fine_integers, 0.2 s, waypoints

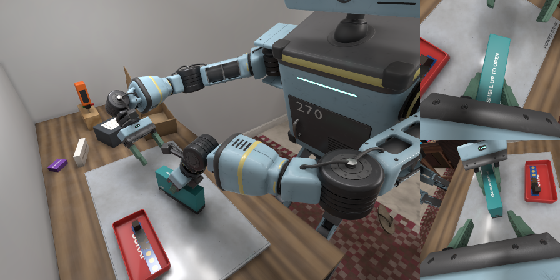R 556 -299 124, -20 68 -70, 96 29 0, 76. L 536 -177 70, 15 -48 -86, -96 -29 0, 39. Base. Camera 736 298 591, -46 -68 -57, -81 58 -3
55575,-29861,12406,-14528,-19569,-6148,7638,53593,-17707,6978,22185,-16518,6018,3854,0,0,0

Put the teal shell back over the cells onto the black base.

55810,-29952,12371,-14525,-19556,-6147,7638,53592,-17698,5873,22134,-16459,6090,2934,-10,-9,-1
